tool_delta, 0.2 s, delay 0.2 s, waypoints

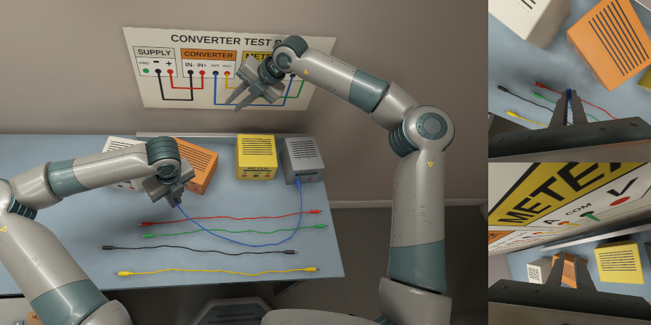R 39 690 618, -46 88 13, 82 48 -32, 23. L -121 843 357, 0 100 0, 77 0 64, 10. Base. Camera 931, 9 85 51, 99 -10 0

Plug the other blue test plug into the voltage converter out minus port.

R500499500 L504501475500500541490 B499500500
